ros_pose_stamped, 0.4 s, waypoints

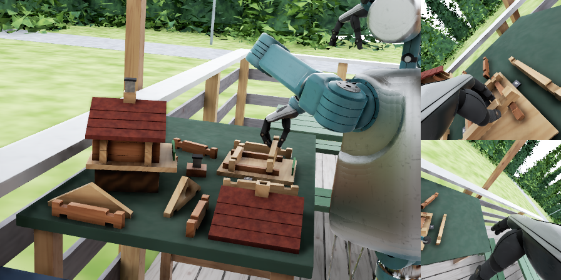R 491 -241 412, 0 0 -100, 100 0 0, 96, tips 15 -12 123, 21 106 124, 4 106 125. L 512 9 83, -1 -2 -100, -73 -68 2, 13, tips 15 -33 124, 21 -61 125, 4 -62 125. Base. Camera -606 1085 497, 78 -57 -27, -57 -82 8
right_pose: {position: {x: 0.4909, y: -0.2409, z: 0.4121}, orientation: {x: -0.707, y: -0.707, z: -0.001, w: 0.000}}
right_gripper: {position: 0.0960}
right_thumb: {thumb_x: 0.0150, thumb_y: -0.0120, thumb_z: 0.1231}
right_index: {index_x: 0.0212, index_y: 0.1056, index_z: 0.1243}
right_middle: {middle_x: 0.0040, middle_y: 0.1063, middle_z: 0.1253}
left_pose: {position: {x: 0.5123, y: 0.0092, z: 0.0827}, orientation: {x: 0.916, y: -0.401, z: 0.001, w: 0.011}}
left_gripper: {position: 0.0135}
left_thumb: {thumb_x: 0.0152, thumb_y: -0.0328, thumb_z: 0.1243}
left_index: {index_x: 0.0213, index_y: -0.0609, index_z: 0.1252}
left_middle: {middle_x: 0.0038, middle_y: -0.0617, middle_z: 0.1254}
base: {forward: 0.0000, left: 0.0000, turn_left: 0.000}

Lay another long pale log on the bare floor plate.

right_pose: {position: {x: 0.4906, y: -0.2406, z: 0.4125}, orientation: {x: -0.707, y: -0.707, z: -0.001, w: 0.000}}
left_pose: {position: {x: 0.5123, y: 0.0091, z: 0.0796}, orientation: {x: 0.916, y: -0.402, z: 0.001, w: 0.012}}
left_gripper: {position: 0.0002}
left_thumb: {thumb_x: 0.0161, thumb_y: -0.0436, thumb_z: 0.1213}
left_index: {index_x: 0.0203, index_y: -0.0534, index_z: 0.1234}
left_middle: {middle_x: 0.0038, middle_y: -0.0567, middle_z: 0.1234}
